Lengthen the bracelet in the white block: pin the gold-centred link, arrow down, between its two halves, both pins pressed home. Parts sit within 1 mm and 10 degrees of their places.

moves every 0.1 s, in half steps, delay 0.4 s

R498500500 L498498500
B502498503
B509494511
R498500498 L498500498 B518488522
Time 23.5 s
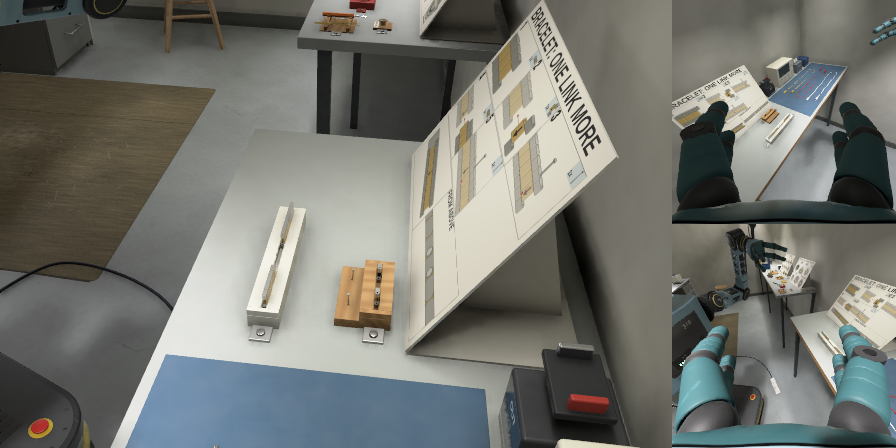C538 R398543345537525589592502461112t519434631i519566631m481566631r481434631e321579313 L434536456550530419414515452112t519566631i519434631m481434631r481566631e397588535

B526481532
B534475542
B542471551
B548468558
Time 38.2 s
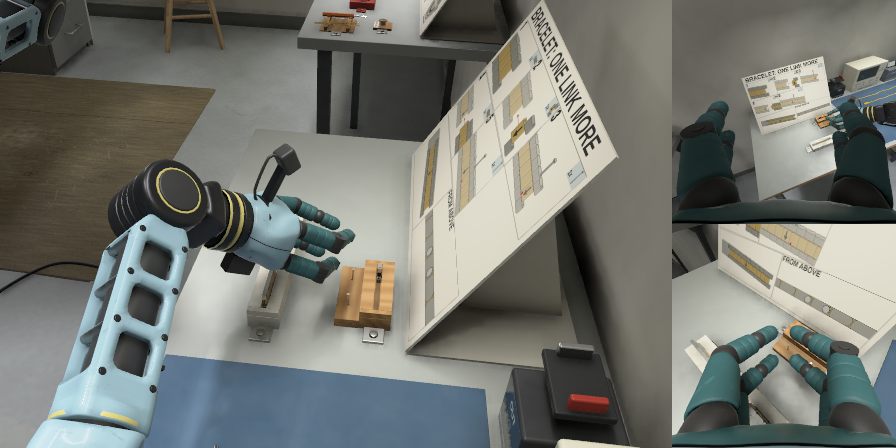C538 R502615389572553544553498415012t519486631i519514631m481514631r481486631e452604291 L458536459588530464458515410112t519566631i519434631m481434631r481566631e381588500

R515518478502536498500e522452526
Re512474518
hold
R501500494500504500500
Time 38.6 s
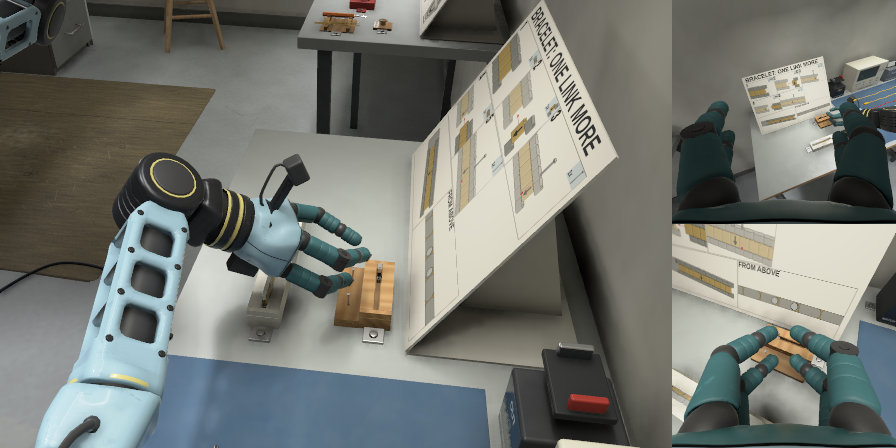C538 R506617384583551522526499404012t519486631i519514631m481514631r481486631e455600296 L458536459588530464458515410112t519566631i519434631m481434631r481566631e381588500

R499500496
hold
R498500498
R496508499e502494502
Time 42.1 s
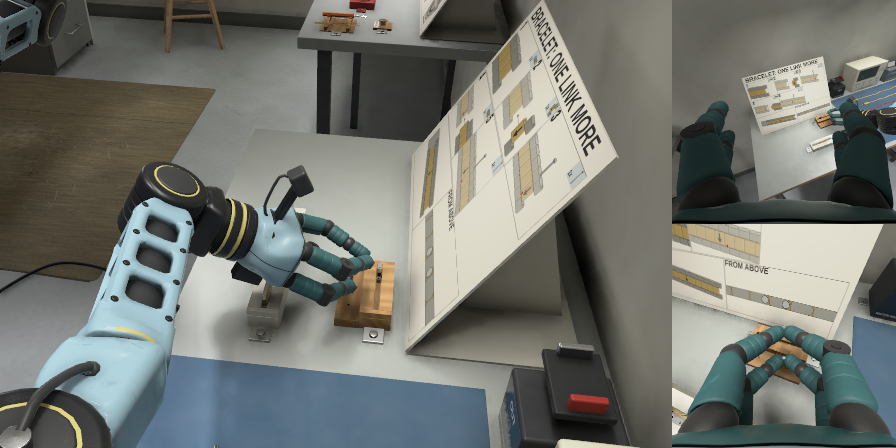C538 R507618383583550523527500404000t519493631i519507631m481508631r481492631e459586295 L458536459588530464458515410112t519566631i519434631m481434631r481566631e382588500

R469494542502446498500
R467498543502446498500
R469498542502446500500
R467498543502446500500
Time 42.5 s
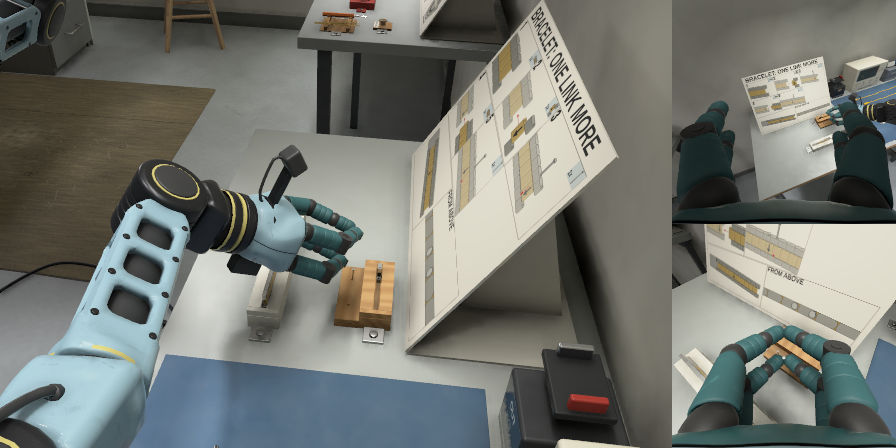C538 R504613388574550545552500415000t519493631i519507631m481508631r481492631e456582288 L458536459588530464458515410112t519566631i519434631m481434631r481566631e382588500

R467498544502446500500
R467500544500446500500
R467500544500446500500
R467500544502446500500e510436526
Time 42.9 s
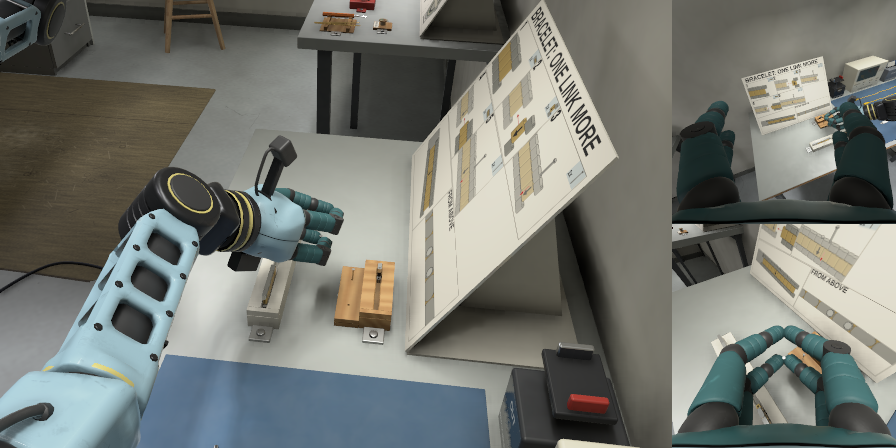C538 R499613396559550564574500432000t519493631i519507631m481508631r481492631e455582285 L458536459588530464458515410112t519566631i519434631m481434631r481566631e381588500

R469498544502446500500e510426537
R472496541502448500500
R478494538502454500500
R484494528504466499500e512520524
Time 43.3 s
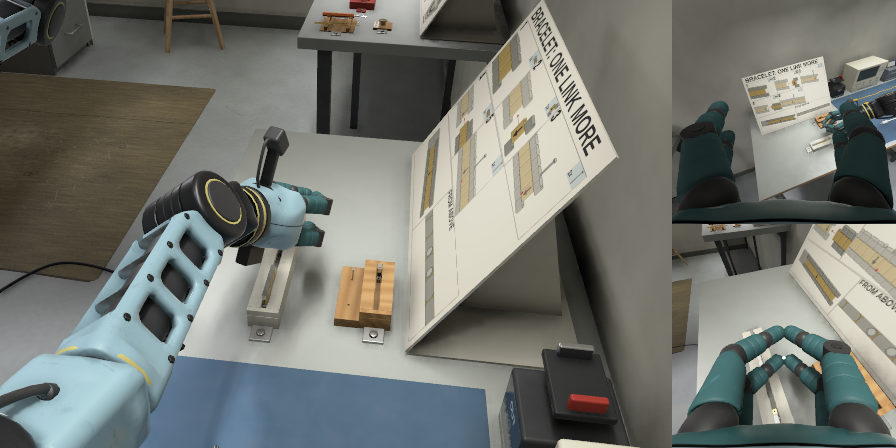C538 R493613403538550578590500456000t519493631i519507631m481508631r481492631e456578285 L458536459588530464458515410112t519566631i519434631m481434631r481566631e381588500

Re507522511
hold
hold
hold
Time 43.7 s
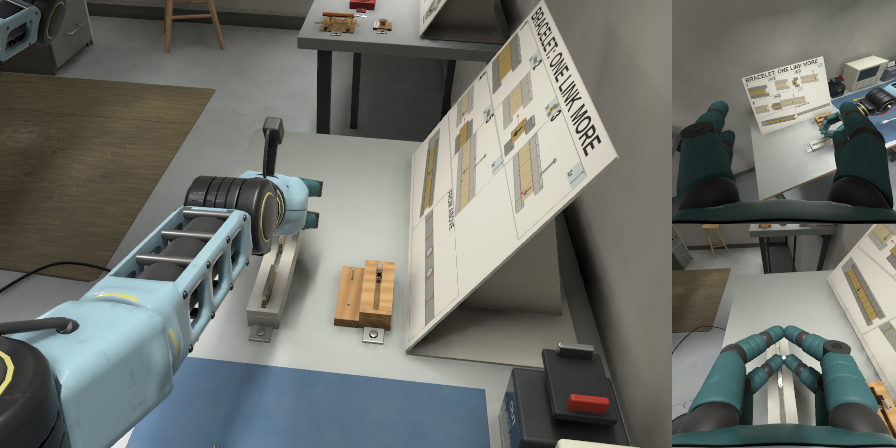C538 R489613410516550585598500481000t519493631i519507631m481508631r481492631e457570290 L458536459588530464458515410112t519566631i519434631m481434631r481566631e381588500

hold
hold
hold
hold
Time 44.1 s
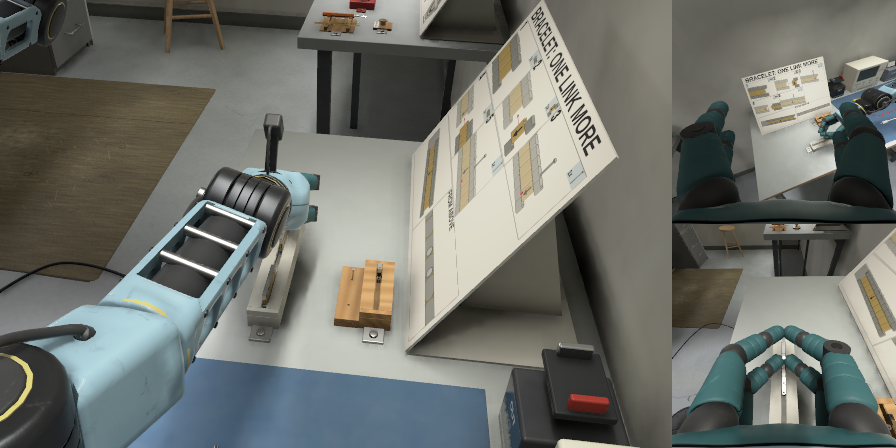C538 R488613411511548587599500488000t519493631i519507631m481508631r481492631e458572292 L458536459588530464458515410112t519566631i519434631m481434631r481566631e382588500

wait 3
R494504485
R493508471
R492510467
R493510471
R496508481
R497506488
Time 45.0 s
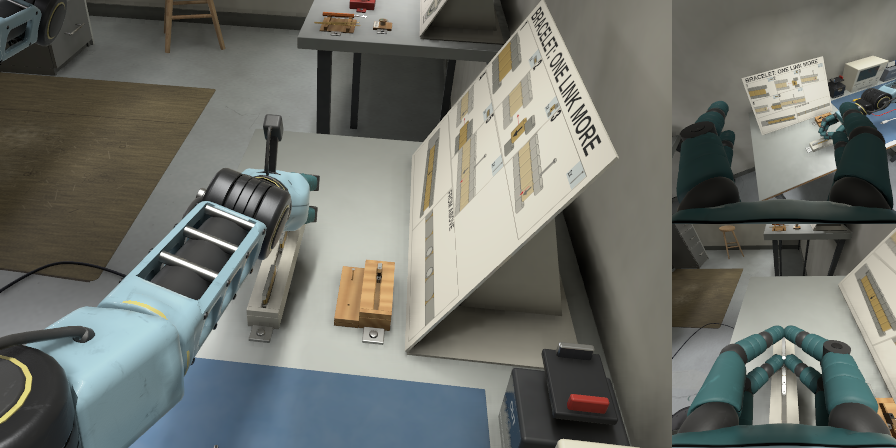C538 R487613411511548587599500488000t519493631i519507631m481508631r481492631e458572292 L458536459588530464458515410112t519566631i519434631m481434631r481566631e382588500

R497506495
R497506497
R498506498
R498506498
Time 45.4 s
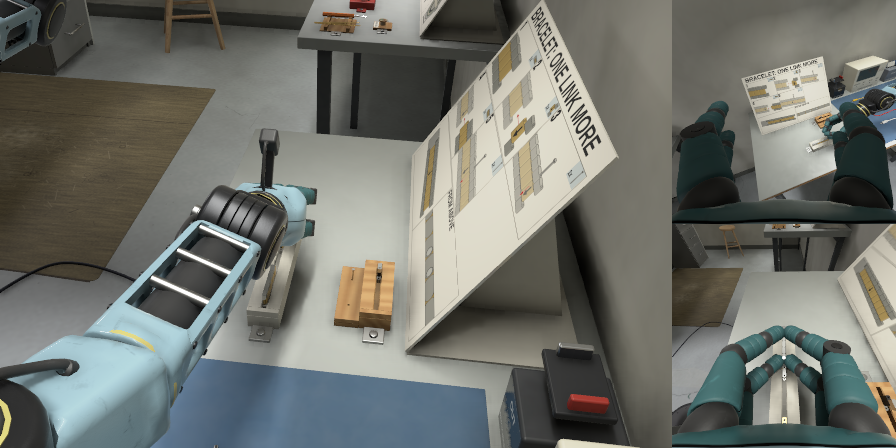C538 R487615407511548587599500488000t519493631i519507631m481508631r481492631e456574288 L458536459588530464458515410112t519566631i519434631m481434631r481566631e382588500

hold
hold
hold
hold
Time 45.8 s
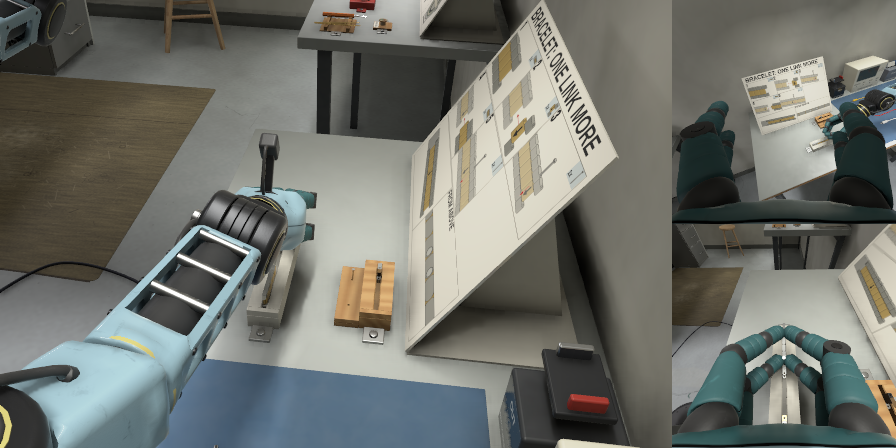C538 R487616406511548587599500488000t519493631i519507631m481508631r481492631e456574287 L458536459588530464458515410112t519566631i519434631m481434631r481566631e382588500

R498502498
hold
hold
hold
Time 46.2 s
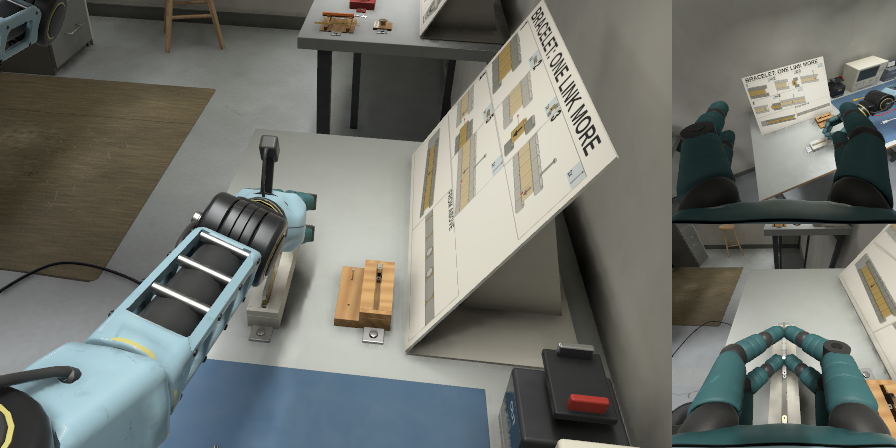C538 R487616406511548587599500488000t519493631i519507631m481508631r481492631e456575287 L458536459588530464458515410112t519566631i519434631m481434631r481566631e382588500

hold
R497502497
R497504497
hold
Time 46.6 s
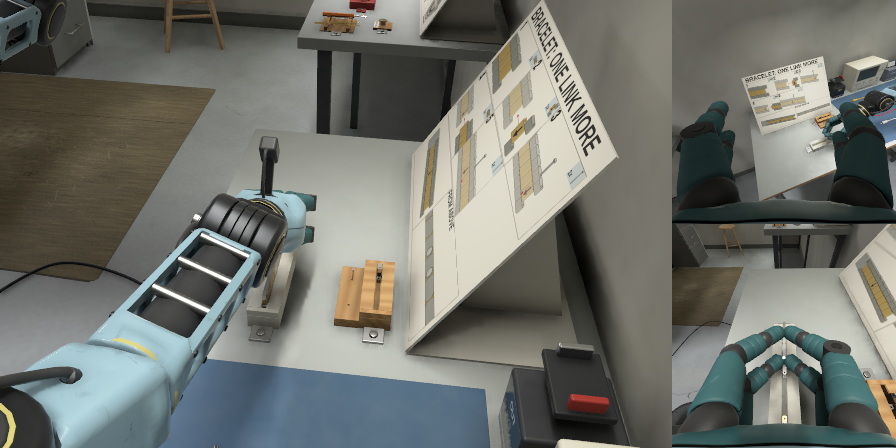C538 R487617406511548587599500488000t519493631i519507631m481508631r481492631e456575287 L458536459588530464458515410112t519566631i519434631m481434631r481566631e382588500

R500502498
hold
Ri500497499
R498500498
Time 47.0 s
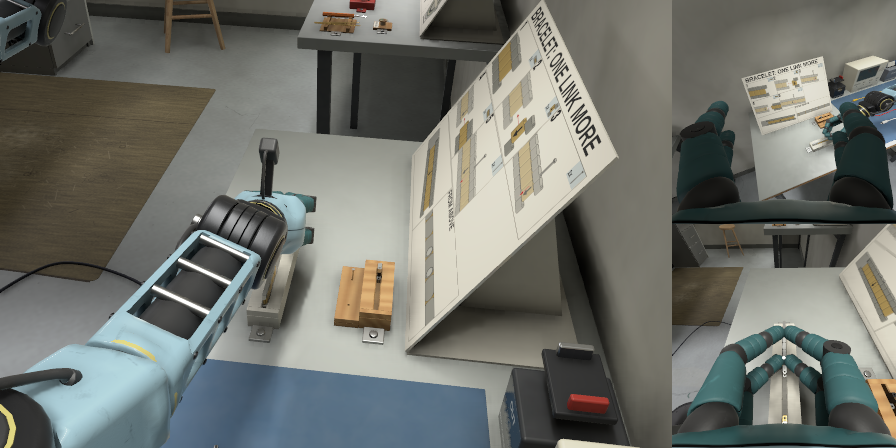C538 R487617406511548587599500488000t519493631i519507631m481508631r481492631e456575287 L458536459588530464458515410112t519566631i519434631m481434631r481566631e382588500

hold
hold
R497498497
hold
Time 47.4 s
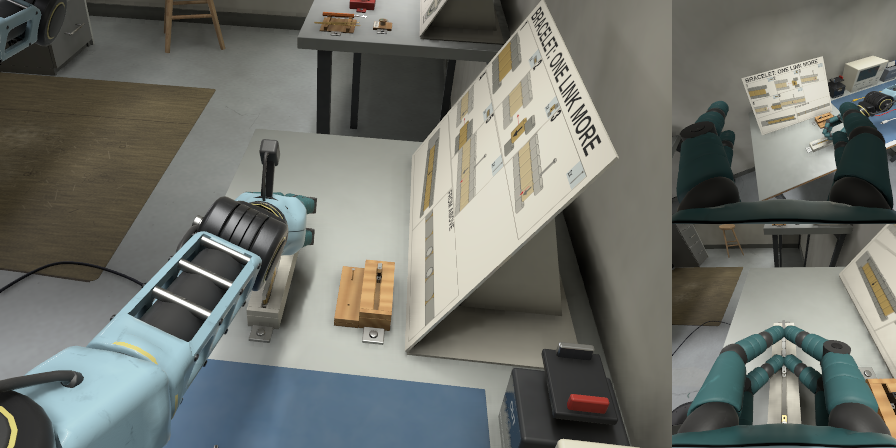C538 R487617406511548587599500488000t519493631i519507631m481507631r481493631e456575287 L458536459588530464458515410112t519566631i519434631m481434631r481566631e382588500

R497498495
hold
R498500492
hold
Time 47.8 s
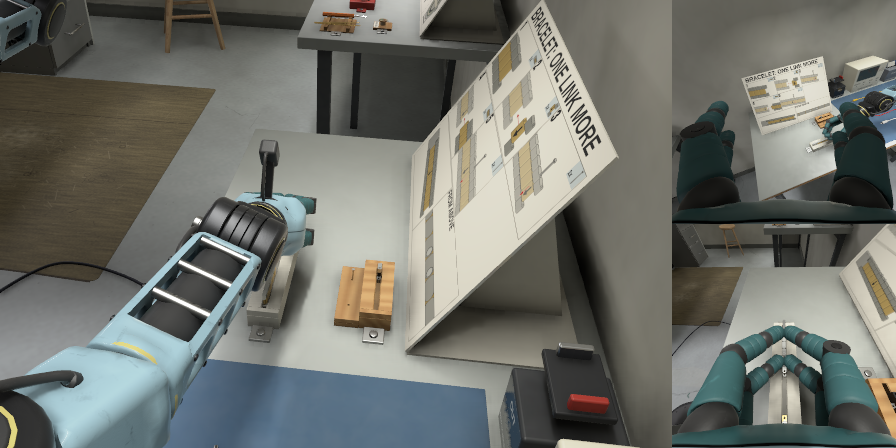C538 R487618406511548587599500488000t519493631i519507631m481507631r481493631e456575287 L458536459588530464458515410112t519566631i519434631m481434631r481566631e382588500

R498500492t500502499m500499500r500501500
R497498495
hold
R497498497
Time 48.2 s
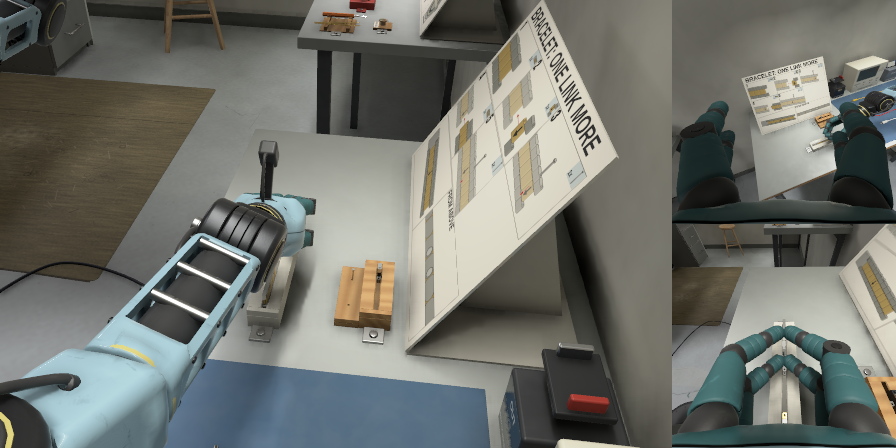C538 R487618405511548587599500488000t519493631i519507631m481506630r481493630e456575287 L458536459588530464458515410112t519566631i519434631m481434631r481566631e382588500

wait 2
R499492496t500500499i500498499m500499499r500501499
R499486494t500496500i500503500m500503500r500497500
R496480482496500501500t500492500i500507500m500508500r500493500
R495480468492500500500t500492500i500509500m500509500r500492500
